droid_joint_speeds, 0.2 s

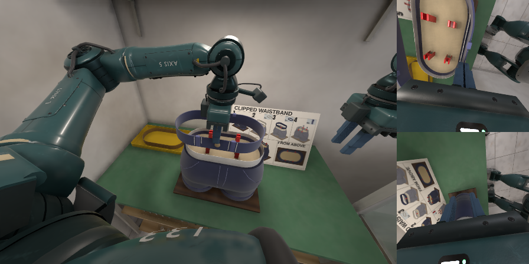R joints 121 38 -115 88 -65 87 -59, 498 -210 357, -1 0 -100, -98 -22 1, 32. L joints 106 36 -87 113 -73 97 0, 383 107 351, 0 1 -100, -98 -21 0, 1. Torso joints 413. Base. Head 25 40. Camera 107 36 610, 69 32 -64, 42 -91 0

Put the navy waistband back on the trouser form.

[0.00, 0.00, 0.00, 0.00, 0.00, 0.00, 0.00, 0.71, -0.12, -0.30, -0.11, -0.15, -0.15, -0.15, 0.11, 1.00, 0.001, 0.000, 0.000, 0.00, 0.00, 0.00]
